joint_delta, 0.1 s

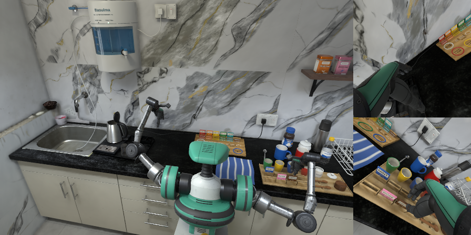R joints 144 116 -77 111 95 -98 -4, 354 -534 110, 1 0 -100, 100 -1 1, 15, tips 15 32 124, 24 62 126, 7 62 125, -10 40 66, -22 39 60. L joints 143 61 -60 85 85 -115 22, 490 365 308, 0 0 -100, -100 0 0, 96, tips 15 12 123, 21 -106 124, 4 -106 125, -13 -107 122, -28 -104 102. Torso joints 88. Base. Camera -796 -23 1010, 88 18 -45, 20 -98 -1

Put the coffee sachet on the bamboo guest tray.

R496510494506499507496499t500501500m500500500r500500500l500500500 B500500500
